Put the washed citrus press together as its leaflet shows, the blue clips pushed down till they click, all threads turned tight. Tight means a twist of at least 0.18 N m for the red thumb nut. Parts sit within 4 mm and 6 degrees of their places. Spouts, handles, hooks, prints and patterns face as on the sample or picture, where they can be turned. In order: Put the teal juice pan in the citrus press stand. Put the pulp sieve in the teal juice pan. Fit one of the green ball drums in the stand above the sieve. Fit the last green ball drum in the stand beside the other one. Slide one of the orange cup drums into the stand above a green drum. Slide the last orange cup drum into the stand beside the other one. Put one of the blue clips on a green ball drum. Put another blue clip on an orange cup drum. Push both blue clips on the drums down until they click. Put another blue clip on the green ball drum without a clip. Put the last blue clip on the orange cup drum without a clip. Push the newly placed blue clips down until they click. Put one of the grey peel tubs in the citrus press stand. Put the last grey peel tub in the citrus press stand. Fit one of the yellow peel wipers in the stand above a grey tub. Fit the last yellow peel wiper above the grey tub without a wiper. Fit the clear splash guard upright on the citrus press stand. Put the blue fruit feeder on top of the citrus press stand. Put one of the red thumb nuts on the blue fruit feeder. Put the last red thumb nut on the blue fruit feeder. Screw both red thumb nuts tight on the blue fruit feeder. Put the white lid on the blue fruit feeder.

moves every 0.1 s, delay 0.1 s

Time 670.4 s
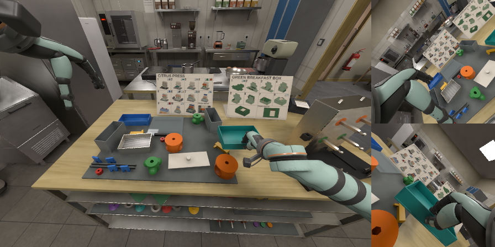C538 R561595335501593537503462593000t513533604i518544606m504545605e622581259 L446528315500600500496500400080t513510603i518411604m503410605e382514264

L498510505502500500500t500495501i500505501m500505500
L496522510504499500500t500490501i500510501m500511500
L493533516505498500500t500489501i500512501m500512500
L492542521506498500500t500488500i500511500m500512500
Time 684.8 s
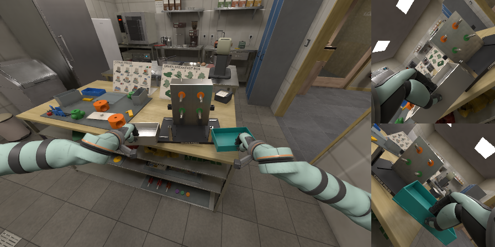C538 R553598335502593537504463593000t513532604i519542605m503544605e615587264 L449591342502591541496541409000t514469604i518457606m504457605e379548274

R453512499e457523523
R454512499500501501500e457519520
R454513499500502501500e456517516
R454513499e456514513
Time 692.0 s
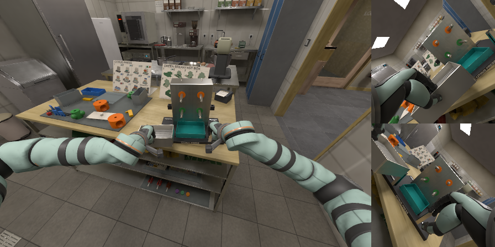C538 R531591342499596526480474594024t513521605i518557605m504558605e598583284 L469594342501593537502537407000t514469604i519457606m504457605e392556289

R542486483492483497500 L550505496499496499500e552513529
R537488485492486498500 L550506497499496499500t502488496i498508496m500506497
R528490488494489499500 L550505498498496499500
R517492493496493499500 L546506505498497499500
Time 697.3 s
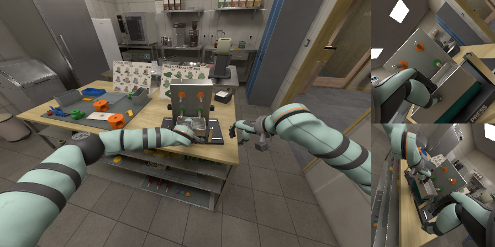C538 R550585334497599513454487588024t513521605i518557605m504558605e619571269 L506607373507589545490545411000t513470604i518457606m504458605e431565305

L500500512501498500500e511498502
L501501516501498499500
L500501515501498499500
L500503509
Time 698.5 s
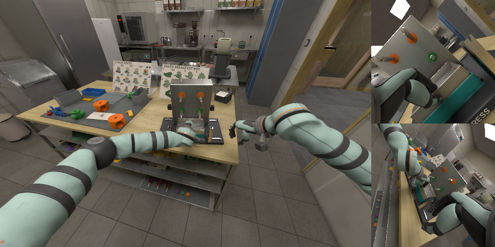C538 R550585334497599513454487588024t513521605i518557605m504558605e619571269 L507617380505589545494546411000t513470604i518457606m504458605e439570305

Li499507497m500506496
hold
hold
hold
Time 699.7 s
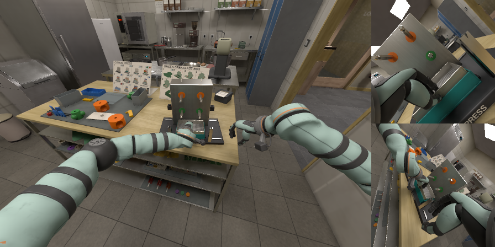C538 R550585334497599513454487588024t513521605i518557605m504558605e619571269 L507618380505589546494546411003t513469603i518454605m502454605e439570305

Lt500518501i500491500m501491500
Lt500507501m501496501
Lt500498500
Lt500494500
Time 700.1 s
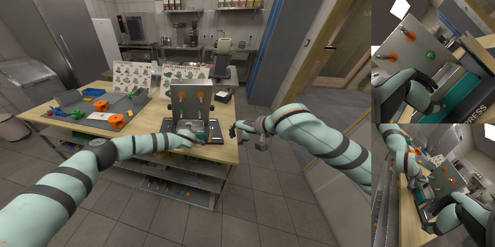C538 R550585334497599513454487588024t513521605i518557605m504558605e619571269 L507618380505589546494546411030t513485604i518443605m503442605e439570305

L499492498e500494502
L499481497m500501500e497488503
L498473487e490488502
L498470470e483490501
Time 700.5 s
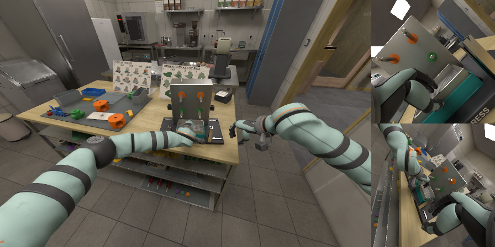C538 R550585334497599513454487588024t513521605i518557605m504558605e619571269 L507614380505589546494546411025t513480604i518442605m504442606e438568305

L497470457e480493500
L497472452e482496499
L492474454498502500500e480494497
L484477458496506502500e472488495
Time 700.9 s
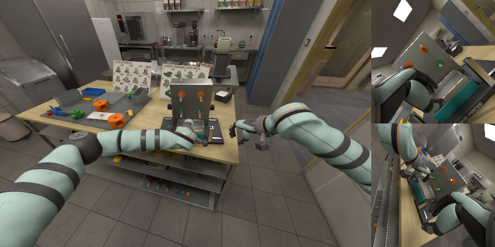C538 R550585334497599513454487588024t513521605i518557605m504558605e619571269 L506601363505589546494546412024t513479604i518442605m504443606e429564305

L475481468494510504500e464482493
L468486479491513505500e458478489
L465490486490515505500e456476484
L465490489490516505500
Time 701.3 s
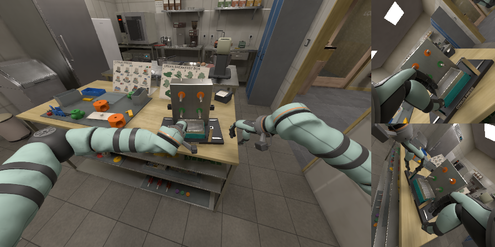C538 R550585334497599513454487588024t513521605i518557605m504558605e619571269 L496594350507592538479538410024t513479604i518442605m504443606e414557302

L465490489490516505500
L465490488490516505500
L466490488490516505500
L466489489490516505500
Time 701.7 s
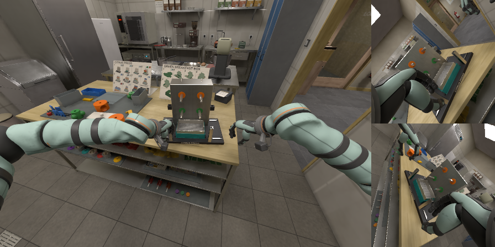C538 R550585334497599513454487588024t513521605i518557605m504558605e619571269 L481591344506597522455523413024t513479604i518442605m504443606e397547293

L466489489490516504500
L466490489490515504500
L470491491491514504500
L477492493493511503500
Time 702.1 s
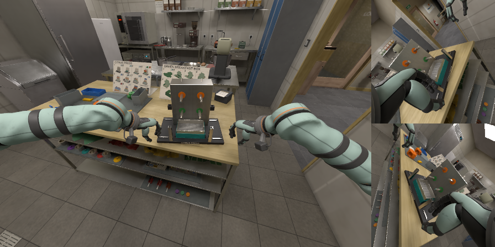C538 R550585334497599513454487588024t513521605i518557605m504558605e619571269 L467587339503600507435507424024t513479604i518442605m504443606e386539282

L486494495496507502500
hold
hold
L500499499
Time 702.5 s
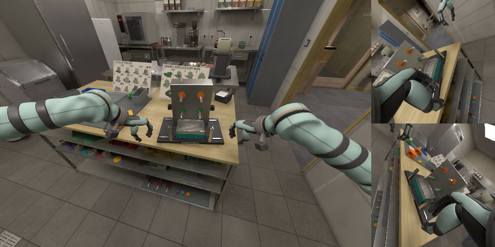C538 R550585334497599513454487588024t513521605i518557605m504558605e619571269 L460585337500600500427500432024t513479604i518442605m504443606e383537278

hold
B502503501
B506511505
B512522510
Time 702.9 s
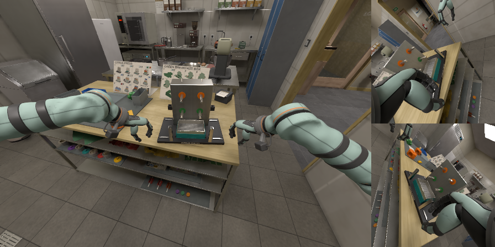C538 R550585334497599513454487588024t513521605i518557605m504558605e619571269 L459585338500600500427500432024t513479604i518442605m504443606e383537279

B517534515
B522544519
B526550522
B528553523
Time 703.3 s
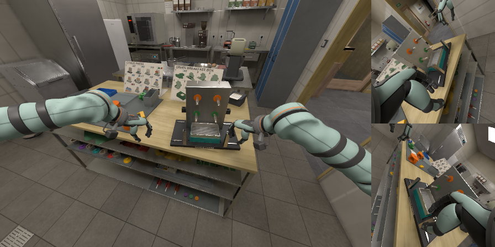C538 R549585335497599513454487588024t513521605i518557605m504558605e621571268 L459585338500600500427500432024t513479604i518442605m504443606e385537278

B527554523
B526551523
B524546521
B520539517
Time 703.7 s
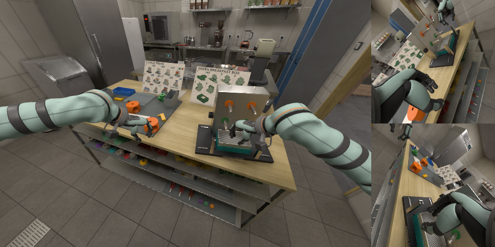C538 R550585334498599513454488588024t513521605i518557605m504558605e623571266 L460585337500600500427500432024t513479604i518442605m504443606e387537277

B515529513
B509517508
B504507503
B505508504
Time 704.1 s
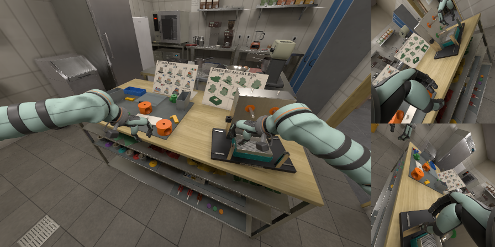C538 R551585333498599513454488588024t513521605i518557605m504558605e622571267 L461585337501600500427500432024t513479604i518442605m504443606e386537277

B512516508
B521527513
B528537517
B532544520
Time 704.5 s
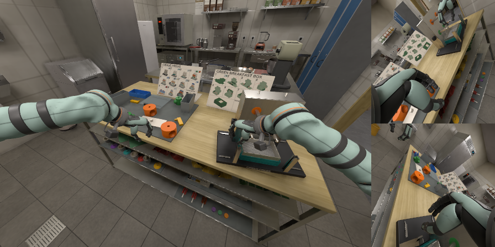C538 R549585335497599513454487588024t513521605i518557605m504558605e618572270 L459585338499600501427500432024t513479604i518442605m504443606e383537280

B535548522
B536550523
B534548523
B531544521
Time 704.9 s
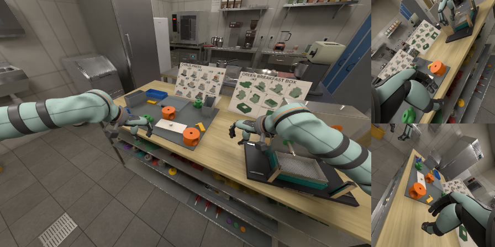C538 R550585334497599513454488588024t513521605i518557605m504558605e623571266 L460585337500600500427500432024t513479604i518442605m504443606e387537276

B527537518
B522529514
B515519509
B507509504
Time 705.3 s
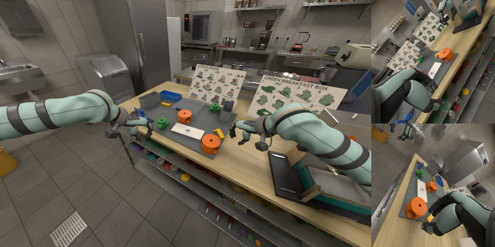C538 R550585333498599513454488588024t513521605i518557605m504558605e622571267 L460585337501600500427500432024t513479604i518442605m504443606e386537276

B506503503
B515504505
B527508508
B538512512
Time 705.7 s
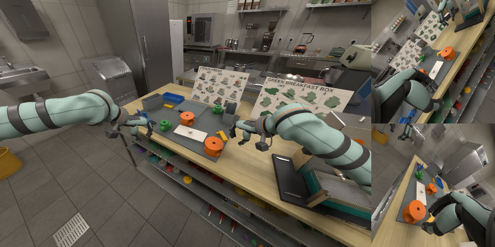C538 R549584335497599514454486588024t513521605i518557605m504558605e619572271 L459584338500600501427501432024t513479604i518442605m504443606e382537280

B547515515
B554518517
B557519518
B557519519
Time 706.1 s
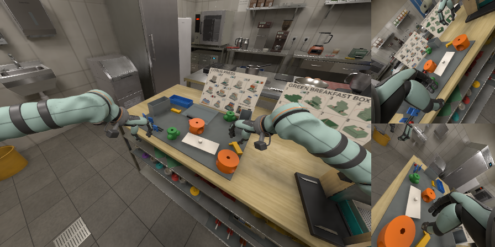C538 R550585334497599512454488588024t513521605i518557605m504558605e620571265 L460585338500600500427500432024t513479604i518442605m504443606e385537276

B556518518
B551517516
B544514514
B535511512
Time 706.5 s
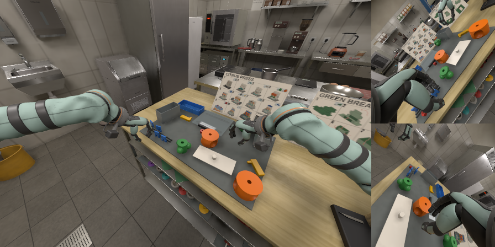C538 R550585333497599513454488588024t513521605i518557605m504558605e620571265 L460585337500600500427500432024t513479604i518442605m504443606e384537275

B525508508
B513504504
hold
hold
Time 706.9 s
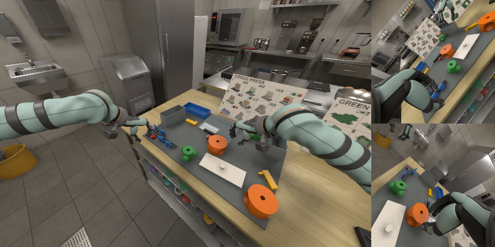C538 R550585333498599512454488588024t513521605i518557605m504558605e620571267 L460585336500600500427500432024t513479604i518442605m504443606e384537276

hold
hold
hold
hold
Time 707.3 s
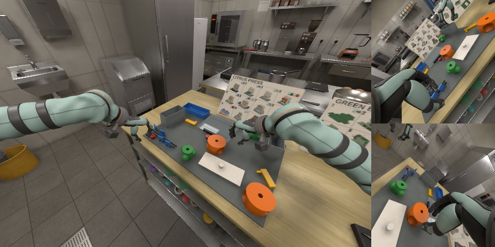C538 R550585334497599513453487588024t513521605i518557605m504558605e619571270 L460585338500600500427500432024t513479604i518442605m504443606e383537279

hold
hold
hold
R502499500i500501500m500501500 L501499499t500501500i500499500m500498500
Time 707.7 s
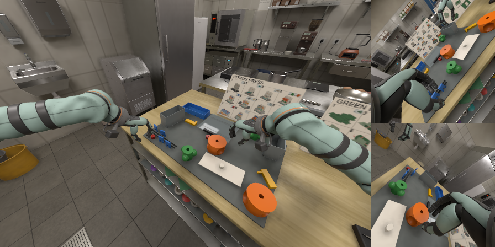C538 R550585334497599513454487588024t513521605i518557605m504558605e619571269 L460585337500600500427500432024t513479604i518442605m504443606e383537278

R509501508499502500500t500494500i500507500m500506500 L507501502500501500500t500507500i500493500m500493500
R519502517499505500500t500488500i500512500m500512500 L515502503500502500500t500512500i500488500m500488500
R530504526498507500500t500484500i500516500m500516500 L524504506500503500500t500516500i500484500m500484500
R538506532498509500500t500483500i500516500m500516500 L532506507500503500500t500516500i500485500m500484500
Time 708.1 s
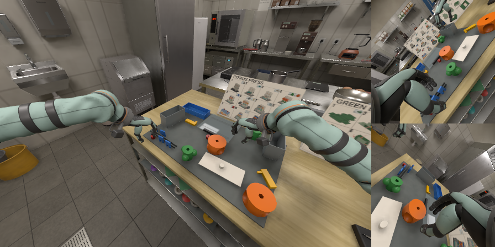C538 R556586339498599511458489590041t513513605i518566605m504566605e620571269 L464586339500600500425500433041t513487604i518433605m504434606e386538281

R540507535498510500500 L537508508500504500500
R541507535498510500500 L538508508501504500500
R541506535498510499500 L538508508501504500500
R541506535498511499500 L537507508500504500500
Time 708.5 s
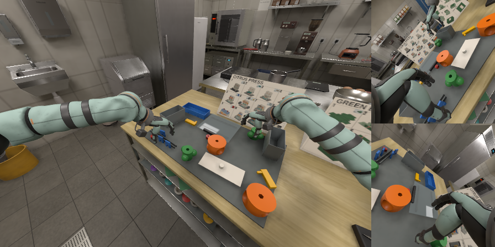C538 R573590355498600507471493596068t513499605i518579605m504579605e619571270 L480590343500600500422500438067t513501604i518421605m504420606e396542291

R540506535498511499500 L537508508500504499500
R540507535498510499500 L535511508501504499500
R539509535498510500500 L530516507501504500500
R537512533498510499500 L525522505501503500500
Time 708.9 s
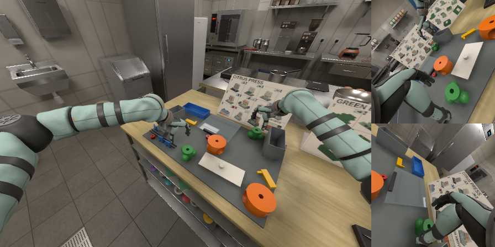C538 R592594370499600503487497599068t513499605i518580605m504579605e614570276 L496595347500600499418499443068t513501604i518421605m504420606e409546300

R529522526499508499500 L517526503501502499500
R520531518499505499500 L509528501
R510531509500503499500 L503523500
R502525502 L499516499500500500500
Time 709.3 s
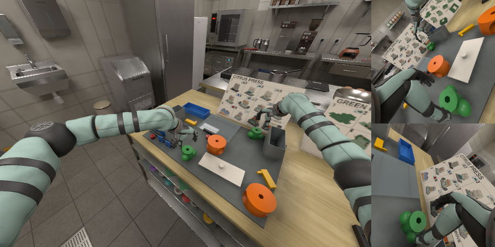C538 R604605381499600499496501600068t513499605i518580605m504579605e605569284 L503607348500600500416500445068t513501604i518421605m504420606e417554303

R500514499 L499507498
R499503498
hold
hold
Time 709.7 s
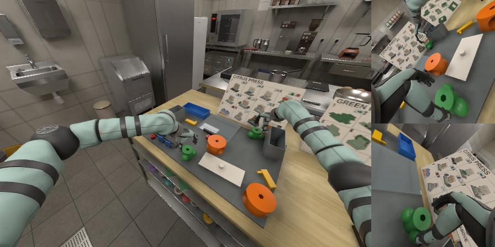C538 R604611381500600500497500600068t513499605i518580605m504579605e603572285 L503611348500600500416500445068t513501604i518421605m504420606e418557303

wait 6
R498497498
hold
hold
hold
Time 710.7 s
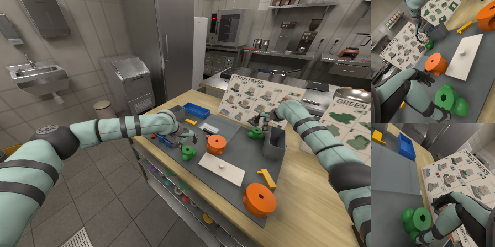C538 R604611381500600500497500600068t513499605i518580605m504579605e603572285 L503611348500600500416500445068t513501604i518421605m504420606e418557303

R499496499500497500500
R498493500500494500500
R498491501500490500500
R497492502500488500500
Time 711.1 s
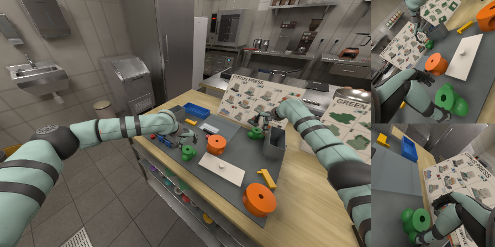C538 R604609382500600500491500600068t513499605i518580605m504579605e603571285 L503611348500600500416500445068t513501604i518421605m504420606e418557303

R498499501500491500500
R498505500500494499500
hold
R499500498
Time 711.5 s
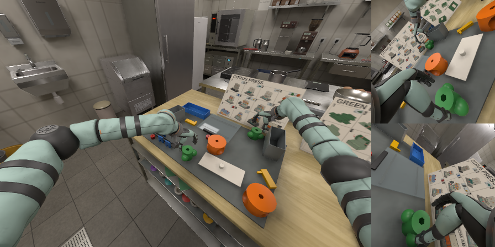C538 R603610383500600500478500598068t513499605i518580605m504579605e600570288 L503611348500600500416500445068t513501604i518421605m504420606e418557303

hold
hold
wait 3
R499503498 L499504499
R499509498 L498509499
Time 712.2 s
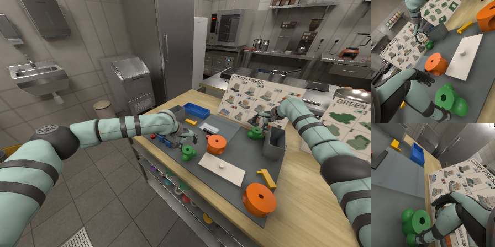C538 R603610383500600500478500598068t513499605i518580605m504579605e600570288 L503611348500600500416500445068t513501604i518421605m504420606e418557303

R499512498 L498512499
R499512498 L499513499
R499511498 L499512499
R499509498501500500500 L500509499
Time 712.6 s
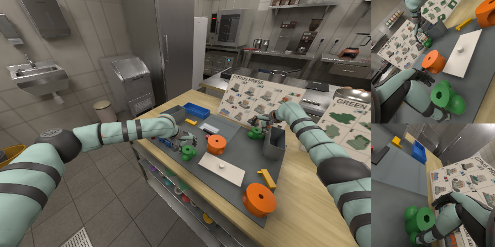C538 R604616383500600500478500598068t513499605i518580605m504579605e598572288 L503616348500600500416500445068t513501604i518421605m504420606e418560303

R499504498 L500504499e503501501
hold
hold
hold
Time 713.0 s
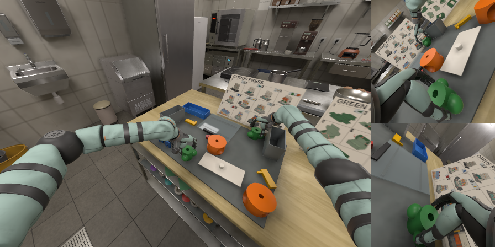C538 R604619383500600500478500598068t513499605i518580605m504579605e598573288 L503619348500600500416500445068t513501604i518421605m504420606e419561303

Rt500504500i500495500m500495500 Lt500494500i500505500m500504500
hold
Rt500504500i500495500m500495500 Lt500494500i500505500m500505500
Rt500504500i500495500m500495500 L499499498t500495500i500505500m500505500
Rt500504500i500495500m499500500 Lt500495500i500505500m500505500
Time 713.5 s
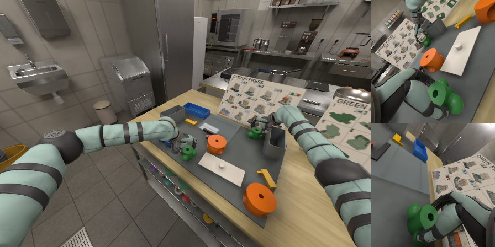C538 R604619383500600500478500598060t513502605i518575605m504575605e598573288 L503619348500600500416500445058t513496604i518426605m504424606e419561303

Rt500504500i500495500 Lt499495500i500505500m500505500
Rt500504500i500495500m500501500 Lt499495500i500505500m500505500
Rt500504500i500495500 Lt499500500i500505500m500505500
Rt500504500i500498500 Li500505500m500506499
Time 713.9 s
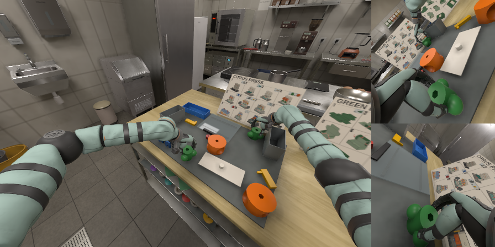C538 R604619383500600500478500598052t513507605i518569605m503574605e598573288 L503619348500600500416500445048t512492604i518430605m504430606e419561303

Rt500505500i500497500m500498500 Lt501500500i500505500m500500499
Rt501518498i500488499m500493500 Lt501499500i500505500
Rt502530494i499480496m500489499 Lt501499500i500505500m500498500
Rt502533491i499478494m500488498 Li500505500
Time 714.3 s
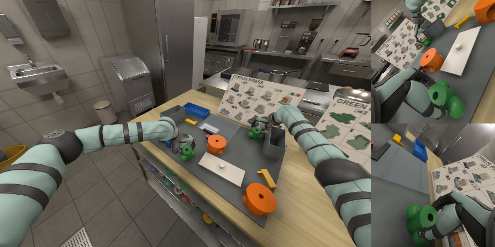C538 R604619383500600500478500598049t513509605i518567605m504573605e598573288 L503619348500600500416500445049t512495604i518434605m504432605e419561303

Rt503535490i499475494m500488498 Li500505500
Ri500474493 Lt501490500i500504499m500502500
Lt502476498i499511498m500507499
Rm500492499 Lt503465493i499519495m500511498
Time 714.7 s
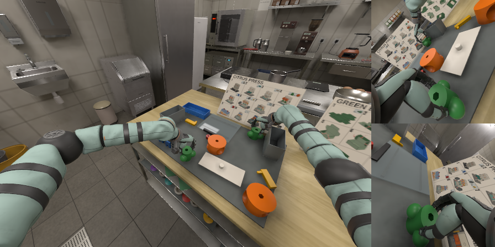C538 R604619383500600501478500598044t513511605i518567605m504568604e598573289 L503619348500600500416500445049t512496604i518436606m504432605e419561303

Lt503464492i499522494
R500495498 L500497500t504464491i500524493m500511497
R500486498 L501492500
R499471498 L500484499
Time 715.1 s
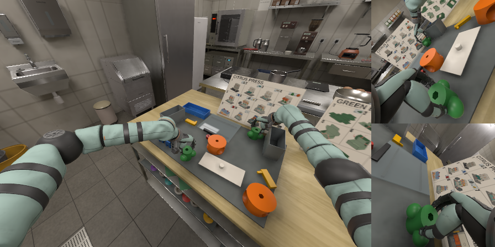C538 R604618383500600500478500598044t513511605i519567606m504568604e598573288 L503619348500600500416500445044t512492604i518436605m504434605e419561303

R499456497 L499477498
R498447497 L499471497t503468493i498522494m500510498
R498444497 L499466498t504464491i498524493m500511497
R495450496501497498500 L497465499502500500500
